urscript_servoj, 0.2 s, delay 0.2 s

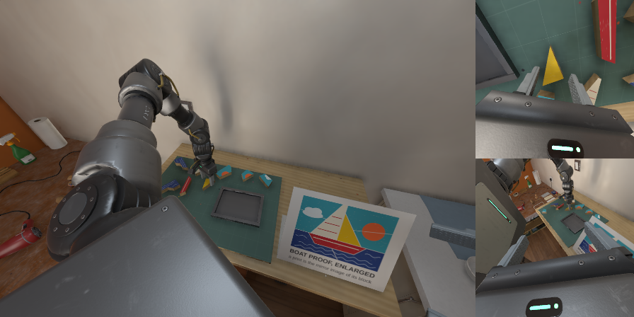R joints 133 51 -123 144 -2 13 -77, 324 -59 1398, -9 91 -41, 100 9 0, 110. L joints -67 120 10 97 -30 6 125, 388 574 979, -1 0 -100, -5 100 0, 58. Torso joints 929. Base. Camera 108 62 1631, 51 54 -67, 73 -69 0
servoj([2.3186, 0.8876, -2.1510, 2.5088, -0.0357, 0.2319, -1.3512]) # right
rq_move(0) # right
servoj([-1.1659, 2.0987, 0.1726, 1.6906, -0.5230, 0.0979, 2.1733]) # left
rq_move(121) # left
set_torso([0.929])
set_base([0.000, 0.000, 0.0000])

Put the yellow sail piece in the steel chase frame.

servoj([2.3171, 0.8843, -2.1506, 2.5103, -0.0348, 0.2275, -1.3516]) # right
servoj([-1.1645, 2.2050, 0.0027, 1.6905, -0.3311, 0.1250, 2.2550]) # left
set_base([0.000, 0.000, -0.0001])
